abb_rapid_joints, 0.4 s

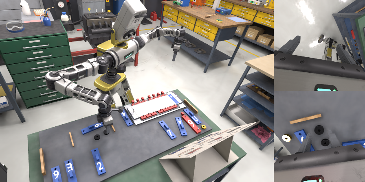R joints 73 105 -80 121 -90 82 -44, 275 -452 59, 0 0 -100, 87 -49 0, 48. L joints 143 88 -123 117 101 -108 44, 319 398 184, 0 0 -100, 24 -97 0, 110. Torso joints 385. Base. Camera 716 -914 860, -38 68 -63, 84 54 7
T_ROB_R: MoveAbsJ [72.8,104.9,-80.1,121.4,-89.8,81.9,-43.7], vmax, fine, tool0;
T_ROB_R: g_MoveTo 47.9;
T_ROB_L: MoveAbsJ [143.5,88.5,-122.7,117.3,101.2,-107.7,44.4], vmax, fine, tool0;
T_ROB_L: g_MoveTo 110.0;
Set_torso [384.6];
Set_base [0.0,0.0,0.0];

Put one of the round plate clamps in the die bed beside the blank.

T_ROB_R: MoveAbsJ [69.6,104.0,-84.1,120.8,-93.0,75.5,-42.6], vmax, fine, tool0;
